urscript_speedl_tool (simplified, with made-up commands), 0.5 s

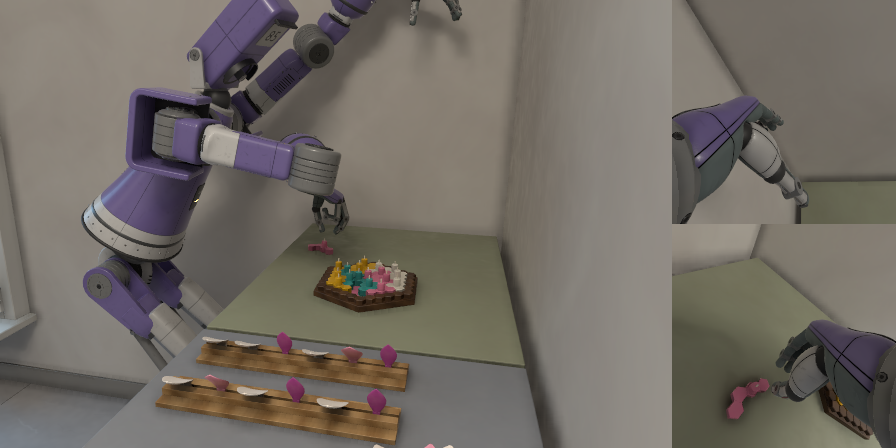R -14 377 1300, 0 100 0, 99 0 -15, 22, tips 15 29 125, 23 65 125, 7 66 126, -10 40 66. L 248 -148 1392, 20 95 -23, -97 17 -14, 96, tips 15 12 123, 21 -106 124, 4 -106 125, -13 -107 122. Base. Camera 1251, 0 27 96, 100 -1 0

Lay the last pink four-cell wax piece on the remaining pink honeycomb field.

right: speedl(in_tool([0.029, -0.024, 0.037, -0.01, 0.00, 0.15]), a=5)
right: rq_move(196)
right: set_thumb([0.000, 0.000, 0.000])
right: set_index([0.000, 0.000, 0.000])
right: set_middle([0.000, 0.000, 0.000])
right: set_ring([0.000, 0.000, 0.000])
left: speedl(in_tool([0.000, 0.000, 0.000, 0.00, 0.00, 0.00]), a=5)
left: rq_move(0)
left: set_thumb([0.000, 0.000, 0.000])
left: set_index([0.000, 0.000, 0.000])
left: set_middle([0.000, 0.000, 0.000])
left: set_ring([0.000, 0.000, 0.000])
set_base([0.000, 0.000, 0.000])
